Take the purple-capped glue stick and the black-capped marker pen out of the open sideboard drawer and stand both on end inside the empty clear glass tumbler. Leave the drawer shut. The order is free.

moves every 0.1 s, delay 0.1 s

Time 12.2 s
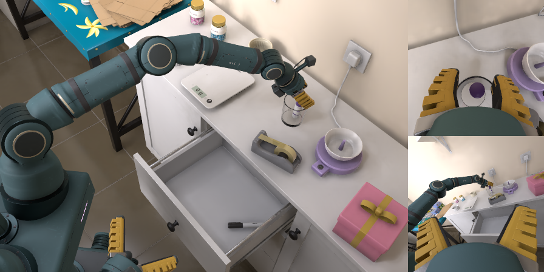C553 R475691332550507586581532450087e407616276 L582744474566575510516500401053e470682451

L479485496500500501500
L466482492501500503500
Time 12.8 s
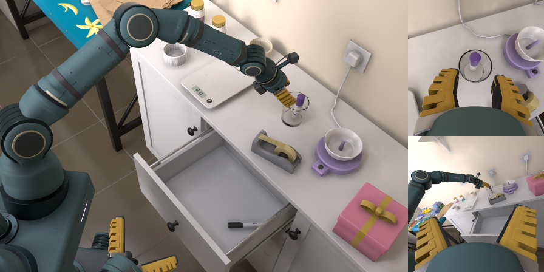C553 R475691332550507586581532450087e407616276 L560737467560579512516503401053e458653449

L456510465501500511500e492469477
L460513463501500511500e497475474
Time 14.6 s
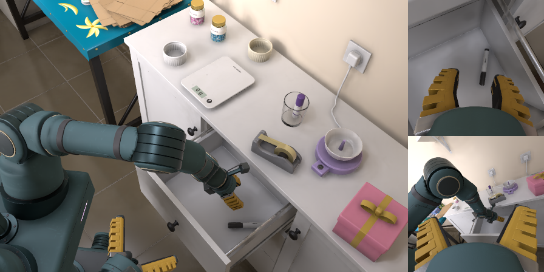C553 R475691332551507586581532450087e407616276 L529794407555584503505500400053e480682368

L506530484
L503519490
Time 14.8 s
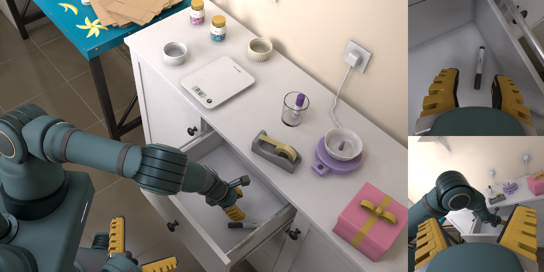C553 R475691332551507586581532450087e407616276 L530802403557582503504501400053e480690365

L501510495
hold
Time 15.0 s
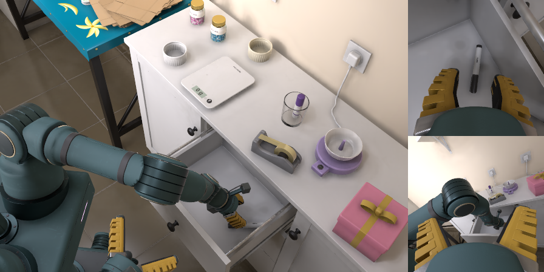C553 R475691332551507586581532450087e407616276 L531805401557582503504501400053e480692364

hold
hold
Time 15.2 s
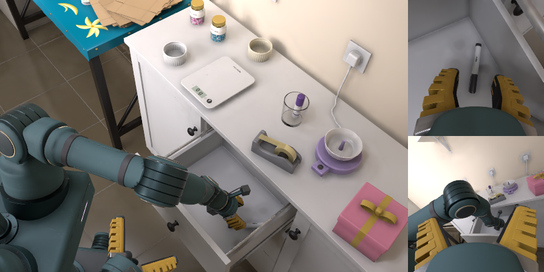C553 R475691332551507586581532450087e407616276 L531806401557582503504501400053e480692364

hold
L501508500500500501500
L501517500500500502500
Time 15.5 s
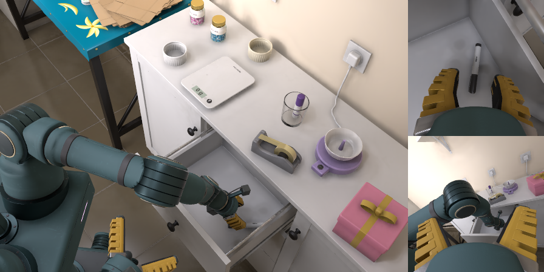C553 R475691332551507586581532450087e407616276 L531806401557582503504501400053e480693364

L500527500500500505500
L501531500499500507500
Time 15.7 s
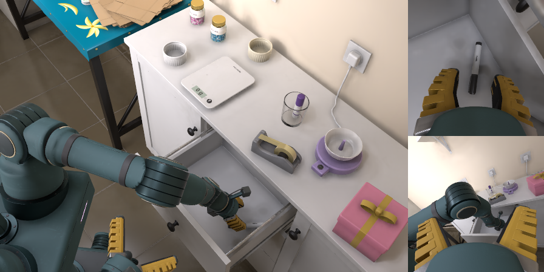C553 R475691332551507586581532450087e407616276 L531810401555584503504501400053e481697366

L501529500499500506500
L500523501500500505500
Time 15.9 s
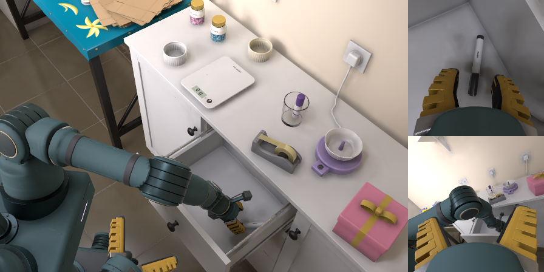C553 R475691332551507586581532450087e407616276 L531817401550586502504500400053e482701370

L500518500500500503500
L500513500
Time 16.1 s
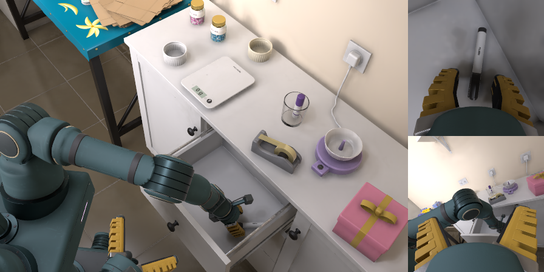C553 R475691332551507586581532450087e407616276 L532822401548588502504500400053e483704373

L500507499500500501500
hold
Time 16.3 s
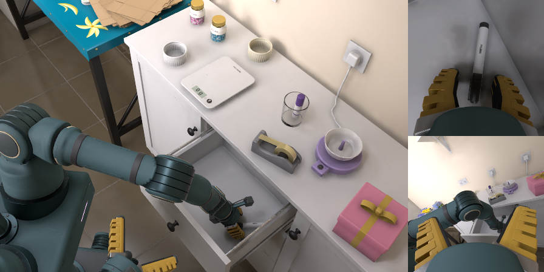C553 R475691332551507586581532450087e407616276 L531824401547588502504500400053e483705373

L500500500
hold
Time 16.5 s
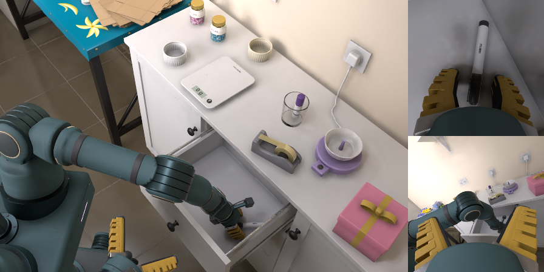C553 R475691332550507586581532450087e407616276 L532824401547588502504500400053e483705373

hold
hold
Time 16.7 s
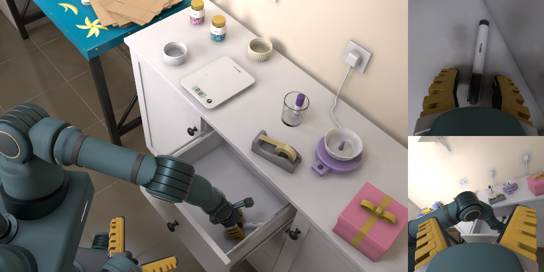C553 R475691332550507586581532450087e407616276 L531825401547588502504500400053e483705373

L500501500500500500460
L500502500500500500460
L500502500500500500460
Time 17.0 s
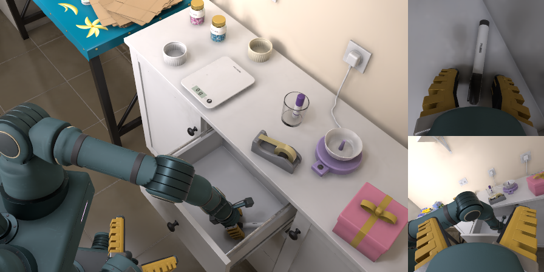C553 R475691332550507586581532450087e407616276 L531825401547588502504500400053e483705373

hold
L500502500500500500460
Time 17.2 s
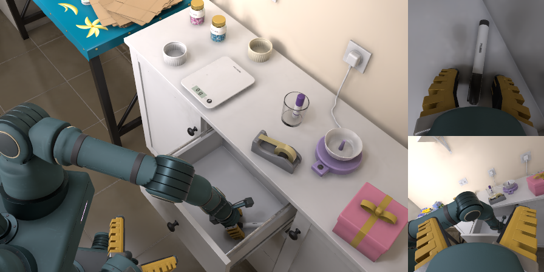C553 R475691332550507586581532450087e407616276 L531824401547588502504500400042e483705373

hold
hold
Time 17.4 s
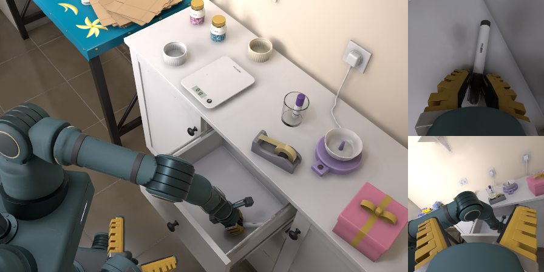C553 R475691332550507586581532450087e407616276 L531824401547588502504500400019e483705374

L500501499
L498491500
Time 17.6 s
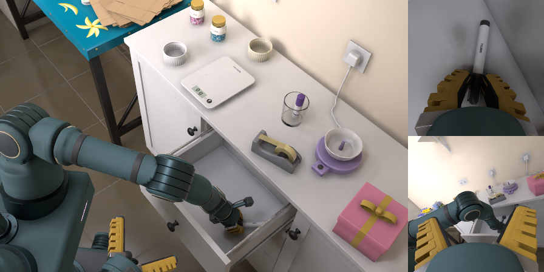C553 R475691332550507586581532450087e407616276 L531824401547588502504500400018e483705374

L496478504
L493462509503502500500
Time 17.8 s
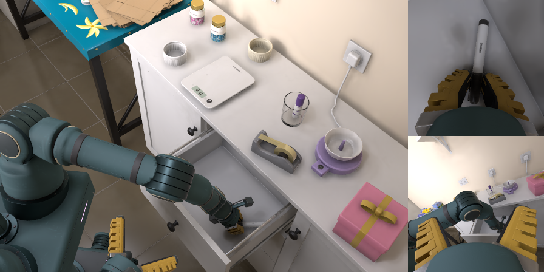C553 R475691332550507586581532450087e407616276 L531822401547588502504500400017e483701373

L490452514506506501500
L490449516512512502500
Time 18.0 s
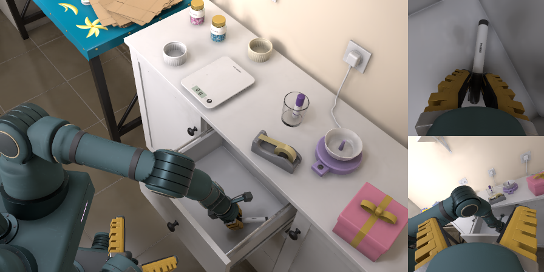C553 R475691332550507586581532450087e407616276 L529813404547588503502503400017e482692371

L491452516517517502500e487469476
L492457514520520502500e483479468
